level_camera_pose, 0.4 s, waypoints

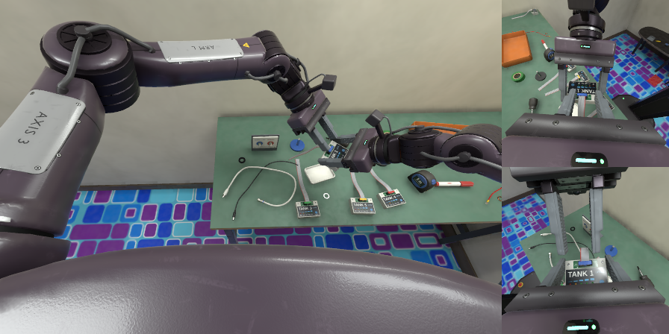R 221 492 330, -59 69 43, 55 -5 83, 74. L 204 447 333, 64 65 -41, -57 5 -82, 36. Base. Camera 1513, 0 87 49, 100 0 0
R555623333441569543555495583074 L551612333564565459443505418036 B500500500

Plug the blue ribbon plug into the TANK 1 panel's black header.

R555623333441569543556495583064 L543608335564565459443505418036
